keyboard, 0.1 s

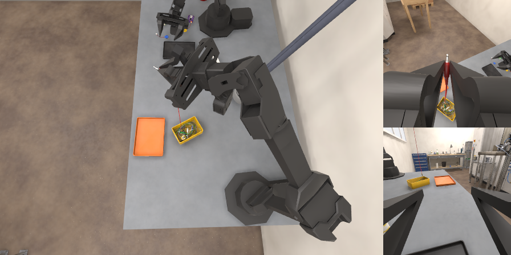R -98 703 670, -23 6 -97, -97 -4 23, 66. L -56 367 254, -72 57 40, 48 0 88, 6. Camera 847, 2 95 31, 100 -2 0

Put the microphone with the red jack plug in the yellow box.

L> f9 w4 x4
